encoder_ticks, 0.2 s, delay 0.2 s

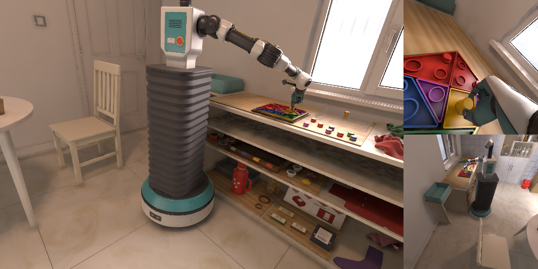R joints -10 70 70 100 -42 -42, 363 -639 869, 2 1 -100, 99 14 2, 14, tips 15 27 125, 15 67 125, 7 45 65, -10 42 57, -22 42 52. Torso joints 408. Base. Camera -1127 -733 1215, 82 41 -40, 48 -88 7
1933,2846,2850,3185,1575,1573,14,15,27,125,15,67,125,7,45,65,-10,42,57,-22,42,52,408,0,0,2048

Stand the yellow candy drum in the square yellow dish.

1955,2822,2829,3168,1563,1556,0,15,35,122,16,60,124,7,45,65,-11,42,57,-21,41,52,408,0,0,2048
